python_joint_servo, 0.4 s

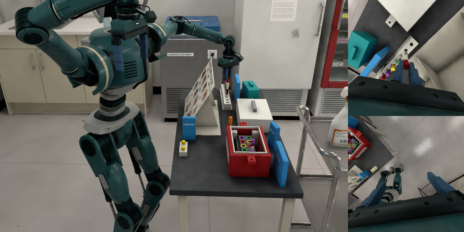R joints -6 132 37 92 -44 109 -153, 345 -335 571, 0 0 -100, 0 -100 0, 110. L joints 78 101 -93 89 -88 75 -48, 289 622 175, 0 1 -100, -58 -82 -1, 15. Torso joints 459. Base. Camera 915 -1107 880, -44 77 -46, 88 48 -2
right.servo_j([-0.109, 2.310, 0.638, 1.613, -0.764, 1.898, -2.667])
right.gripper.move(0.110)
left.servo_j([1.353, 1.763, -1.626, 1.549, -1.533, 1.301, -0.835])
left.gripper.move(0.015)
torso.move(0.459)
base.move(0.000, 0.000, 0.000)

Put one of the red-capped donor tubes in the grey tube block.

right.servo_j([-0.110, 2.313, 0.640, 1.606, -0.763, 1.902, -2.670])
left.servo_j([1.434, 1.789, -1.480, 1.596, -1.551, 1.528, -0.809])
left.gripper.move(0.009)
torso.move(0.457)
